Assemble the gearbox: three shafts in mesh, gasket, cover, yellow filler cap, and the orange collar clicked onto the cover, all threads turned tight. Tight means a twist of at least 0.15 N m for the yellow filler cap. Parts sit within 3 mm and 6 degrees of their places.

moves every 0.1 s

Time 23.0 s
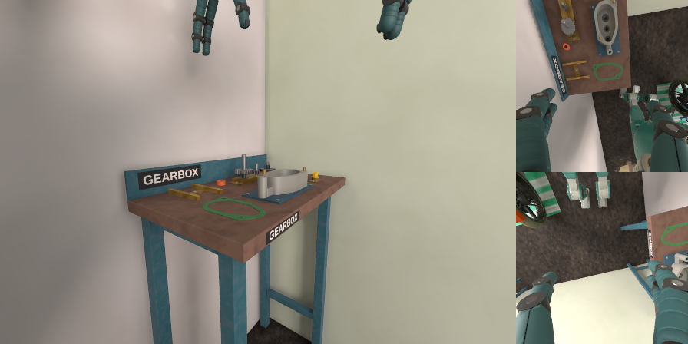C509 R550468298499600500432500574126t500425646i512574647m488574647e585425234 L483452361501600500568500426126t500575645i512426647m488426647e427417317 E547510

hold
L501500497
L504500491
L507500483
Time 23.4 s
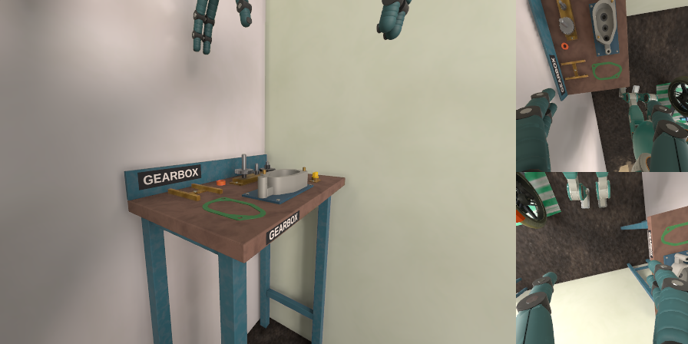C509 R550468298499600500432500574126t500425646i512574647m488574647e585425234 L485452358501600500568500426126t500575645i512426647m488426647e427417316 E547510

L511500475
L513500469
L515500465e497499496
L515500466e498500499
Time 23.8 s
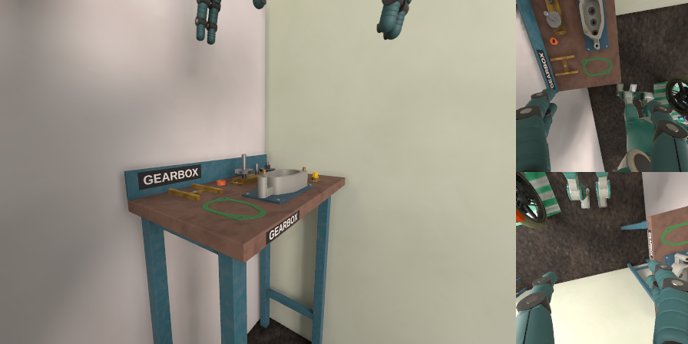C509 R550468298499600500432500574126t500425646i512574647m488574647e585425234 L490452345501600501568500426126t500575645i512426647m488426647e426415314 E547510

L514500468
L512500474
L508501481e502498499
L505500490e501501502
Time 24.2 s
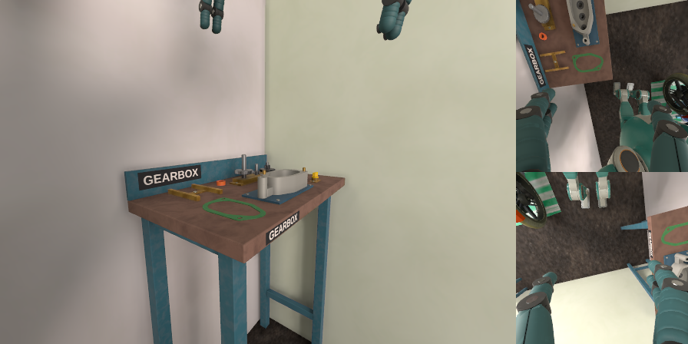C509 R550468298500600500432500574126t500425646i512574647m488574647e585425234 L495452334501600501568500426126t500575645i512426647m488426647e426414312 E547510

L502500497e501501502
hold
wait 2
B501499504
B502497510
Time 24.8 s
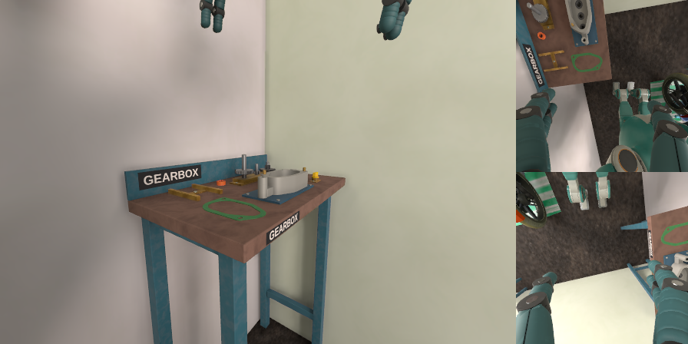C509 R549468298500600500432500573126t500425646i512574647m488574647e585425234 L495452334501600500568500427126t500575645i512426647m488426647e426414312 E547510

L500500500 B504495517
B506493523
B508491530
B509489537
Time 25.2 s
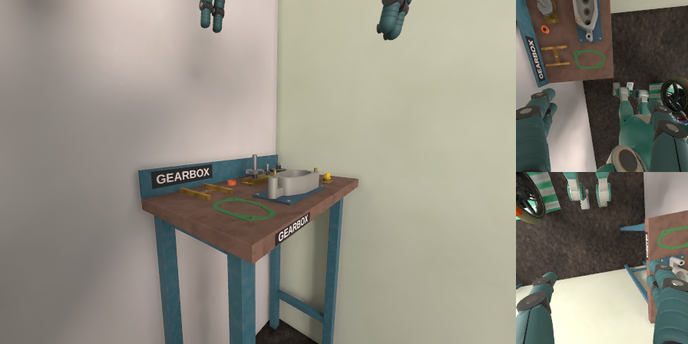C509 R547464299500600500431500573126t500425646i512574647m488574647e584421235 L492448334501600500569499427126t500575645i512426647m488426647e424410311 E547510

B510487543
B512485548
B514484553
B515482559
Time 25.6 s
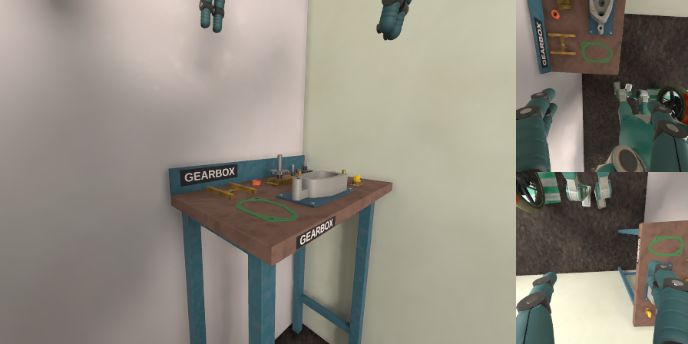C510 R550470300500600500430500571126t500425646i512574647m488574647e587427237 L494454333501600500570499429126t500575645i512426647m488426647e426416310 E547510

B516481564
B517480568
B518479571
B519478575
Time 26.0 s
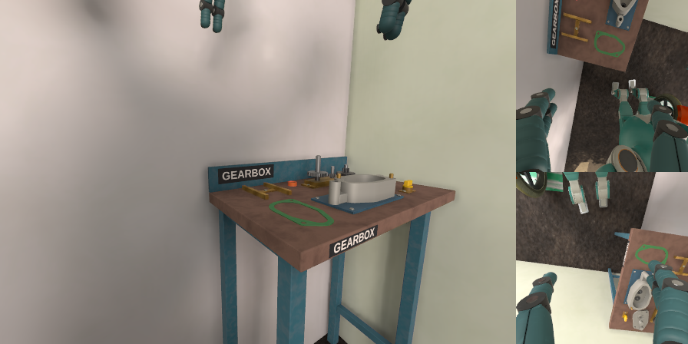C509 R548468302500600500429500570126t500425646i512574647m488574647e586424239 L491452335501600500571499430126t500575645i512426647m488426647e424414310 E547510

B520478578
B521477580
B522476582
B522475584
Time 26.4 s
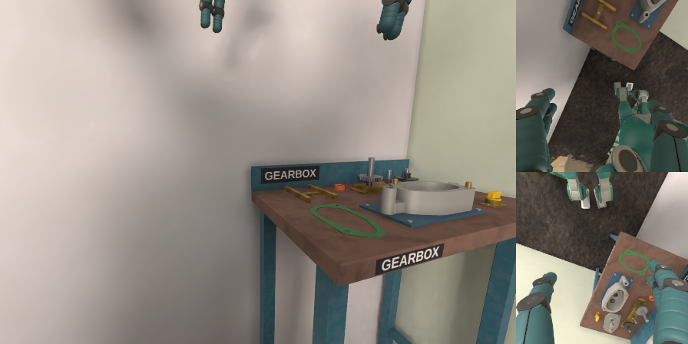C510 R549469299500600500430500571126t500425646i512574647m488574647e587425236 L493453333501600500570499429126t500575645i512426647m488426647e425415310 E547510

B522475585
B522475585
B522476585
B522476584
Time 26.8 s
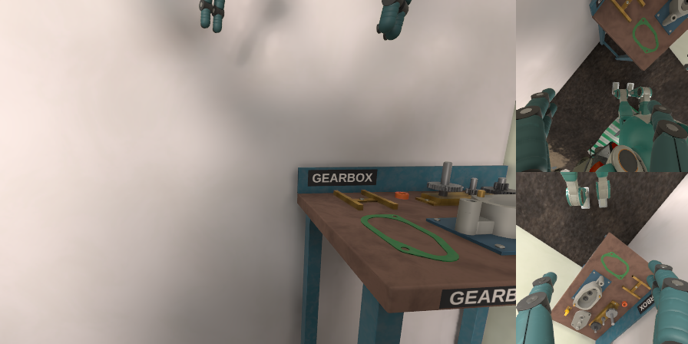C510 R550466302500600500428500570126t500425646i512574647m488574647e588423240 L493450335501600500572499430126t500575645i512426647m488426647e425412310 E547510

B522476583
B521476581
B520477579
B519478575
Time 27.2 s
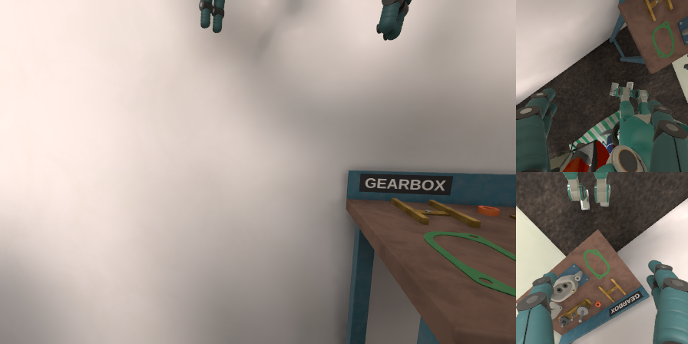C509 R551464299499600500432500573126t500425646i512574647m488574647e588421238 L496448334501600500568499427126t500575645i512426647m488426647e425410310 E547510

B519479572
B518480569
B516481564
B515483560
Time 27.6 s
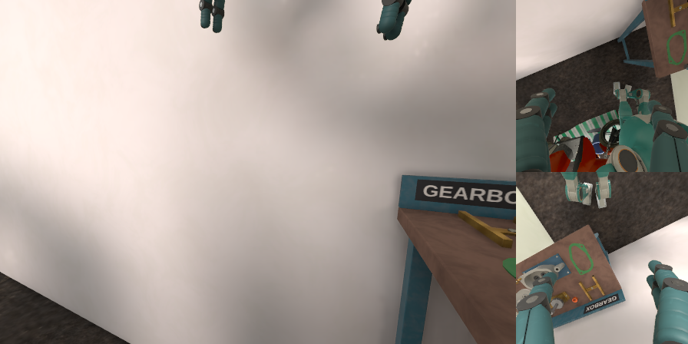C510 R544469298499600500432500573126t500425646i512574647m488574647e581425236 L489453333501600500568499427126t500575645i512426647m488426647e419414310 E547510

B514484555
B512485549
B511487543
B509489537
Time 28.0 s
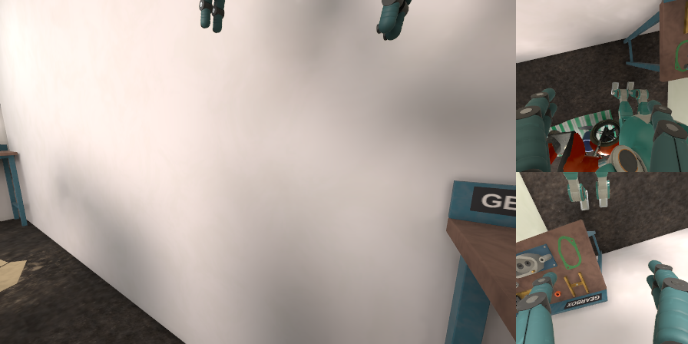C509 R550467299500600500431500573126t500425646i512574647m488574647e587423237 L495451334501600500569499427126t500575645i512426647m488426647e425413311 E547510

B507491531
B506492525
B505494519
B503496512
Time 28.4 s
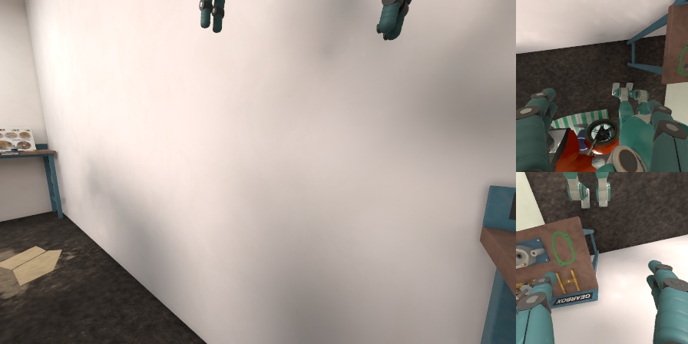C509 R550467299500600500431500572126t500425646i512574647m488574647e586423236 L494451334501600500569499428126t500575645i512426647m488426647e426413311 E547510

hold
hold
hold
hold
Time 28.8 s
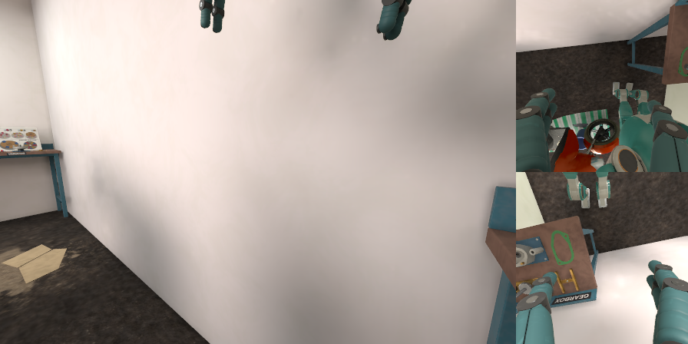C509 R550467299500600500431500573126t500425646i512574647m488574647e586423235 L495451334501600500569500427126t500575645i512426647m488426647e426413312 E547510

hold
E495500
E477500
E449500
E416500
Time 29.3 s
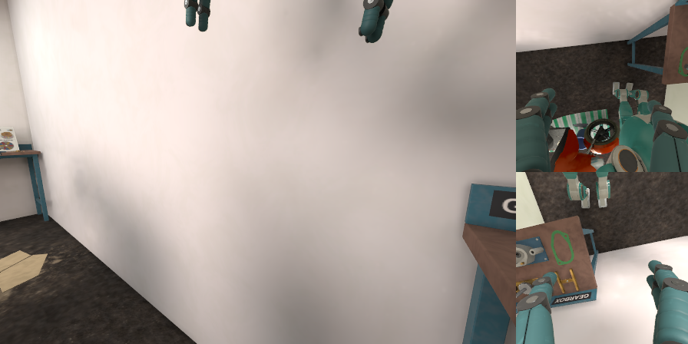C509 R545469296500600500428500569126t500425646i512574647m488574647e584426235 L488453329501600500572500431126t500575645i512426647m488426647e420415303 E544510

E387500
E363500
E348500
E342500
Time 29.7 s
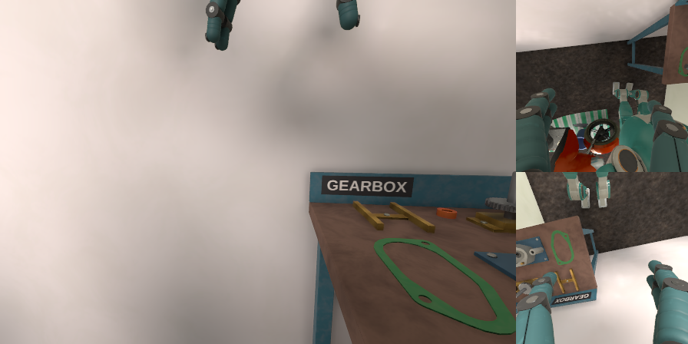C511 R504468313500600500404500528126t500425646i512574647m488574647e568425276 L439452315501600501596500472126t500575645i512426647m488426647e391414261 E511510

E347500
E362500
E386500
E416500
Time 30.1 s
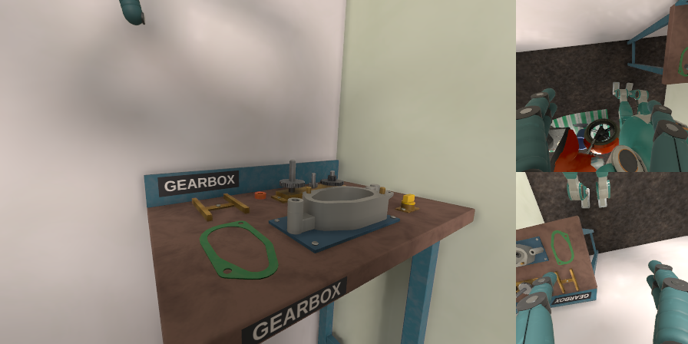C509 R453468298500600500406500465126t500425646i512574647m488574647e526424306 L399452260500600501594500535126t500575645i512426647m488426647e393413188 E476510

E450500
hold
hold
hold
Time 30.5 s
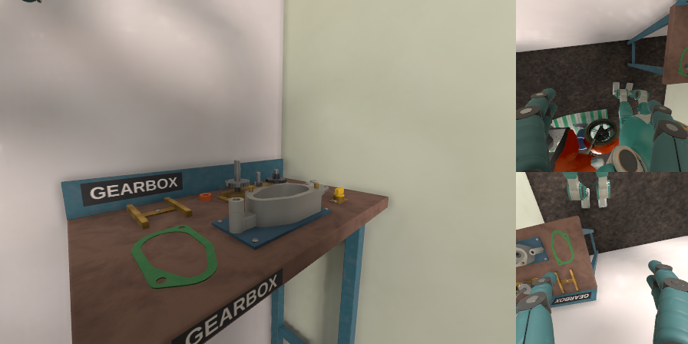C510 R435468284500600500417500444126t500425646i512574647m488574647e504424309 L392452235500600501583500556126t500575645i512426647m488426647e403413164 E466510

hold
hold
hold
R504500506t500504500i500496500m500496500
R508500513t500512500i500488500m500488500
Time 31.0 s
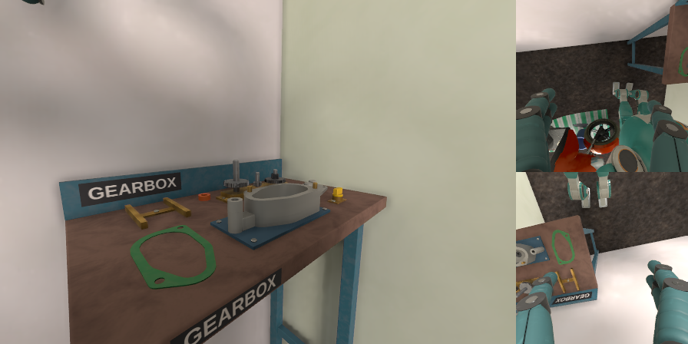C510 R436468285500600500417500444126t500427646i512571647m488571647e504424310 L392452234500600501583499556126t500575645i512426647m488426647e403413163 E466510

R514502523499499500500
R520505532499498500500t500510499i500490499m500490499
R525508540499498500500t500507499i500490499m500490499e531509524
R527510543499498500500t500506500i500489500m500489500e534509523
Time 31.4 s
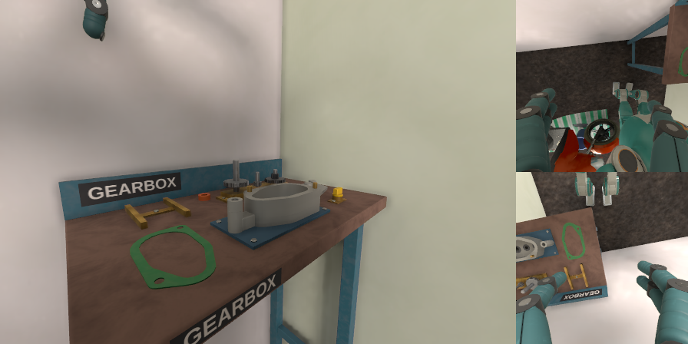C510 R445470300499600498419498442099t500441645i512557646m488557646e514427318 L392452235500600501583499556126t500575645i512426647m488426647e403413163 E466510

R528511545499498500500t500506500i500488500m500488500e535510521
R528511544499498500500t500506500i500487500m500487500
R527512544499498500500t500507500i500488500m500488500
R527512544500498500500t500508500i500488500m500488500
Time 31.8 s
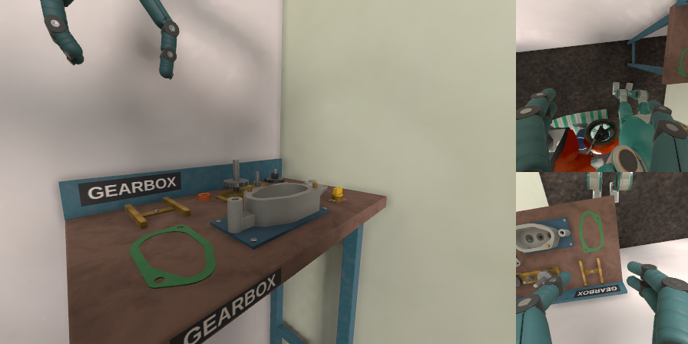C510 R457475319499600496421497439077t500448645i512542646m488542646e528432327 L392451235500600501583499556126t500575645i512426647m488426647e403413163 E466510

R528513544500498500500t500509500i500488500m500488500
R527513543499498500500t500509500i500488500m500488500e529510509
R527513544499498500500t500509500i500489500m500489500
R527513543499498500500t500509500i500495500m500495500
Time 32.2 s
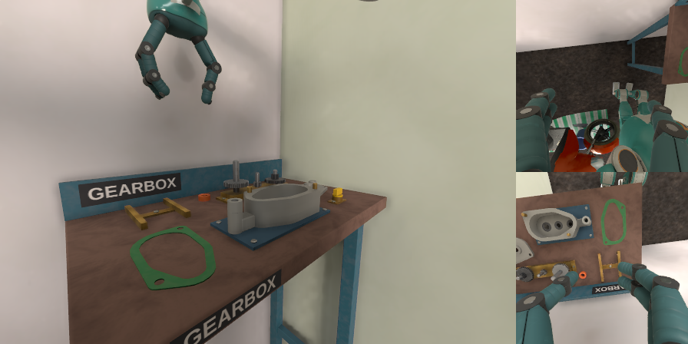C510 R467480335498600495423496437056t500457646i512530647m488530647e541438331 L392452234500600501583499556126t500575645i512426647m488426647e403413163 E466510

R527515544t500512500i500496500m500496500
R527515543500498500500t500512500
R527516543499498500500t500503499i500496499m500496499e516510503
R527516542499498500500t500511497i500489497m500489497e514509502
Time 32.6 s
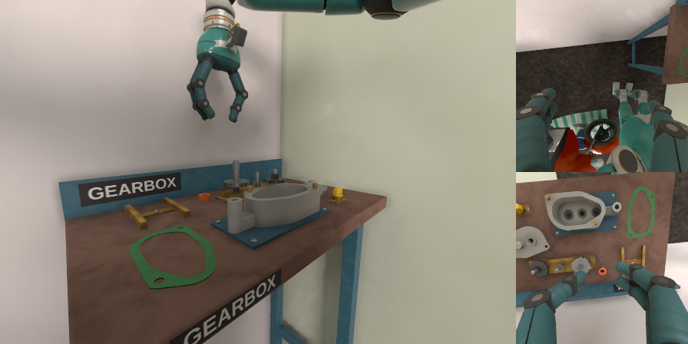C510 R480488356498600493424494435040t500469645i512526646m488526646e549443334 L392452235500600501583499556126t500575645i512426647m488426647e403414163 E466510

R526517542500498500500t500502500i500499500m500499500e510511503
R526519542500498501500t500512498i500494499m500494499e508510503
R526521541499498500500t500499502i500506502m500506502
R526523540499498500500
